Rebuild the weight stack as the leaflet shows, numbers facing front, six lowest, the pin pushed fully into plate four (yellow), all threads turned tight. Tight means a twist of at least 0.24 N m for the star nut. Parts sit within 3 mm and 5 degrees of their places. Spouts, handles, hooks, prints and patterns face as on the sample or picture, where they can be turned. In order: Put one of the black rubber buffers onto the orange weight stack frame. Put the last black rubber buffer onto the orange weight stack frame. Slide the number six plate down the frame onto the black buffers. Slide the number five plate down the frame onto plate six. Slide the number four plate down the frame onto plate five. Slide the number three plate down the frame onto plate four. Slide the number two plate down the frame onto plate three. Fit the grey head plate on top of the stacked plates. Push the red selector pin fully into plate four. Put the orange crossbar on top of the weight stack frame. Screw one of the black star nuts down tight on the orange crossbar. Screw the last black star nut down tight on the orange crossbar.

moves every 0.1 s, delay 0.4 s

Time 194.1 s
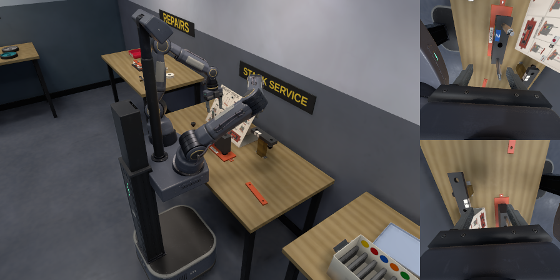C535 R558714604500600499417499445076e547644527 L506713631510598485583500556076e435614626

R530535521498500498500 L473497546493497494500
R530535521498500497500 L474500546493497494500
R528532520 L475505543494497495500
R525528518499500498500 L478507538495498496500
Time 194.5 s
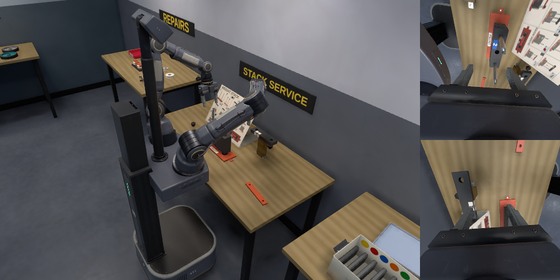C535 R566724610502600496417499445076e550651537 L499710644515597479581500558076e428614629

R518520513499500498500 L485507526496499497500
R510512508 L490505516498499498500
R504504502 L495502506
hold
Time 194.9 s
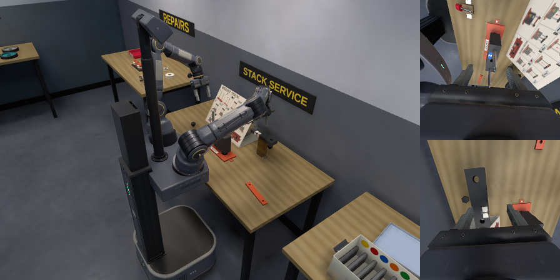C535 R579740620504600492417499445076e552668553 L487711666525592469578500562076e427617635

R500499499 L500499498500500500500
hold
R500500499
R499506499e502507500
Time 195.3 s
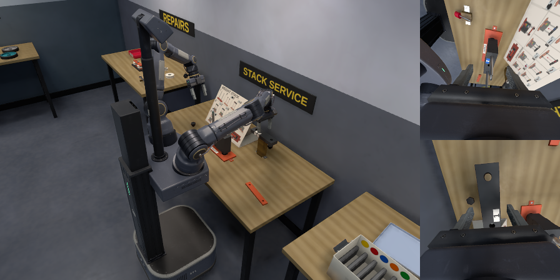C535 R583745623506599491417500445076e551671557 L484713672528590467577500563076e428618638

R499513498e503510500
R500520497500501500500e503513501
R500523497
R500521498
R500514499
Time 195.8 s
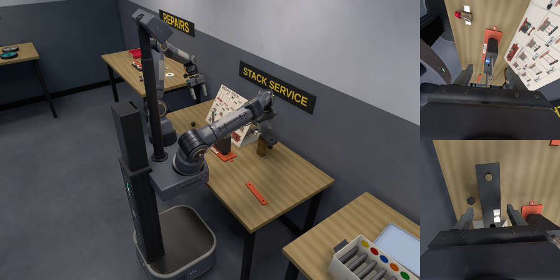C535 R584746623506599491417500445076e551672557 L484713672528590467577500563076e429618638

hold
hold
R499499499500500500469
hold
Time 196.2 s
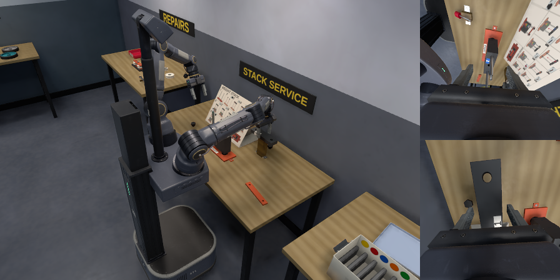C535 R584755623506599491416500445076e552677557 L484713672528590467577500563076e428618638

hold
hold
hold
hold
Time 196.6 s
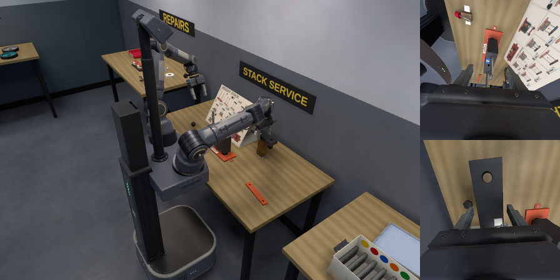C535 R584757623506599491416500446076e552678557 L484713672528590467577500563076e428618638

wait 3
R500493499
R500485500
R500469500
R500453500
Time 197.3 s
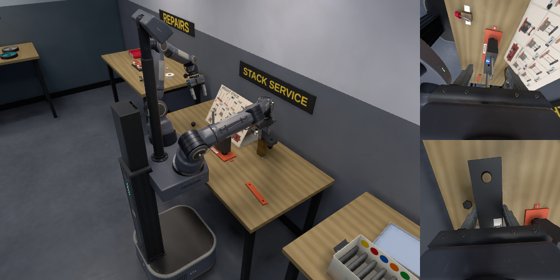C535 R584757623505599491416500445054e552678557 L484713672528590467577500563076e428618638

R499441500
R499443499
R499446499
R499450499e495488503
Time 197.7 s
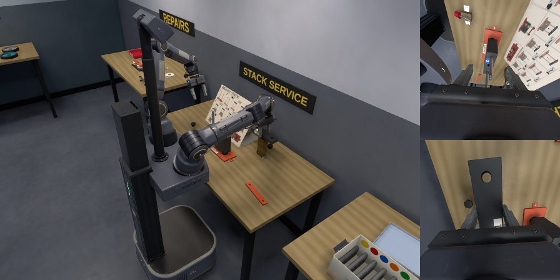C535 R584751623505599491416499446054e552676557 L484713672527590466577500563076e428618637

R499452500e494490504
R498455500e492489506
R492467501e492489505
R485479503e494491503
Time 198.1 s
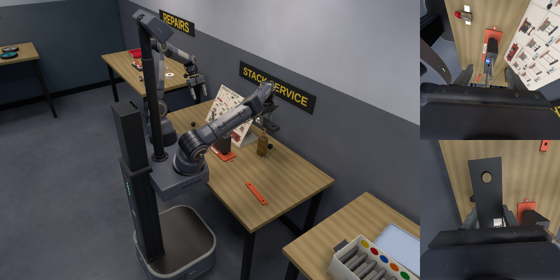C535 R584728623505599491416499445054e549665556 L484713672528590467577500563076e428618637

R472487507e493490503
R462487511e491488504
R453487513e490487505
R448487514e488487507
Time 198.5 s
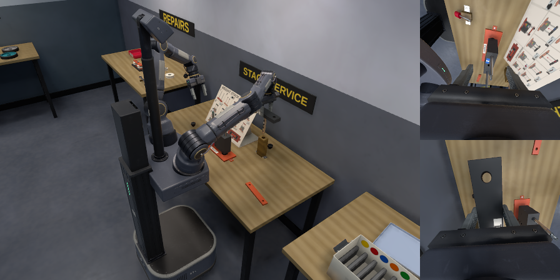C535 R582717623505599491416500446054e547661556 L484713672528590467577500563076e428618637

R446488514e487488509
R446489513e486490511
R447491511e486491511
R445494509e486492511
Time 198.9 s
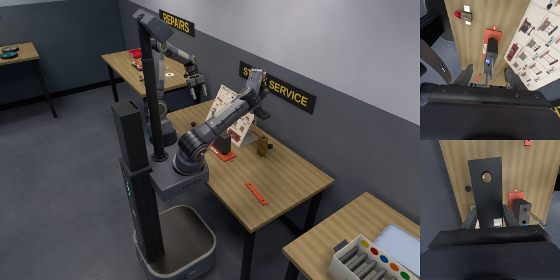C535 R566714628506599491416500446054e544656557 L484713672528590467577500563076e428618637

R447497506e487493511
R447500504e487494513
R449501503499499500500e486495513
R454501502e486497513
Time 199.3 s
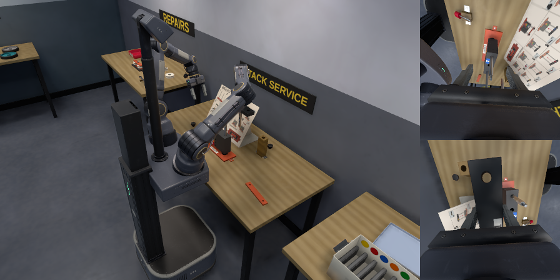C535 R541713635506599491416500446054e538651561 L484713672528590466577500563076e428618637

R468499502e490498509
R479498500e493499506
R492495499e497499502
Re498500501
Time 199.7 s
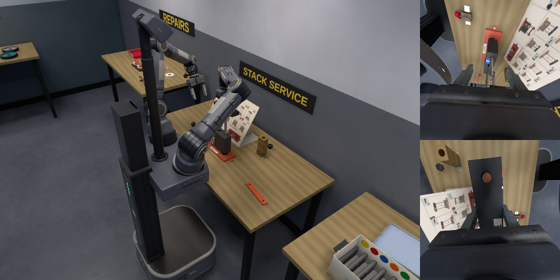C535 R522715637506599490416500445054e534649565 L484713672528590467577500563076e428618638

R500493499
hold
R499494498
R500499498
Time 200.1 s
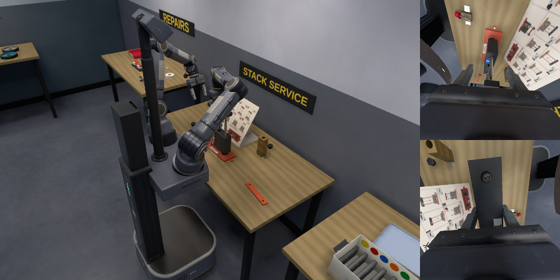C535 R514716637506599490416499445054e531649567 L484713672528590467577500563076e428618638

R500505498
R500510498
R499513498
R499513498
R499514499
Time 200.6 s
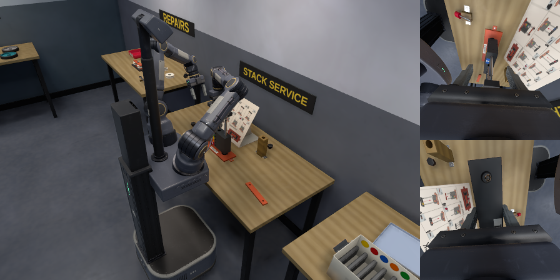C535 R514717637506599490416499445054e531649567 L484713672528590467577500563076e428618638

R500519499
R500527498
R500536498
R499540499
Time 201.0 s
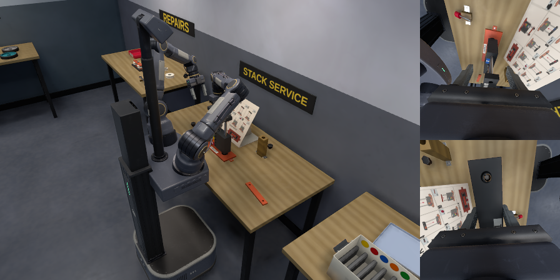C535 R514725637506599490416499445054e532652568 L484713672528590467577500563076e428618638

R499533499
R499524499e505518506
R500514498e504513504
R499506499e502507502
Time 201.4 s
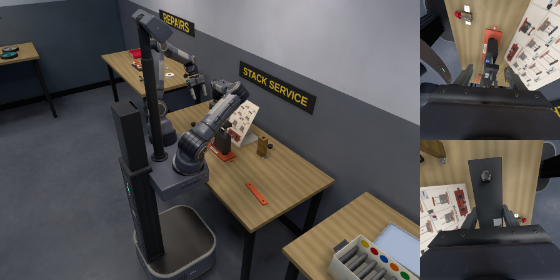C535 R514738637506599490416500445054e533657571 L484713672528590467577500563076e428618638

R500499499e500501501
Re499500501
R499496499500500500500
hold
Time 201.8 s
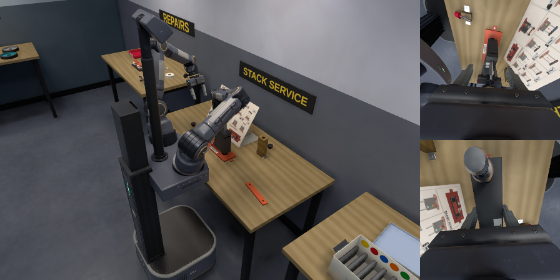C535 R514753637506599490416499445054e535665574 L484713672528590467577500563076e428618638

hold
R499501498500500500522
hold
hold
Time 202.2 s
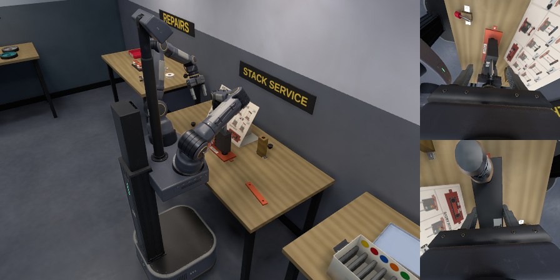C535 R514753637506599491416500445054e535665574 L484713672528590467577500563076e429618638

hold
hold
hold
hold
hold
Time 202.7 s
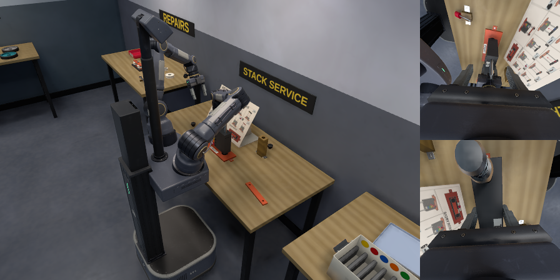C535 R514753637506599491416500445054e535665574 L484713672528590467577500563076e429618638

R500493499
R500486500
R499477500
R499471499
R497472497
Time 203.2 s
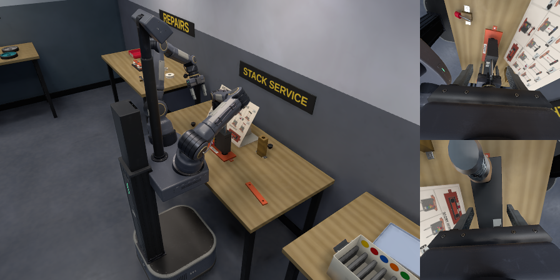C535 R514753637506599491416500445076e535665574 L484713672528590467577500563076e429618638

R494479495
R486480490
R479476485
R472472480
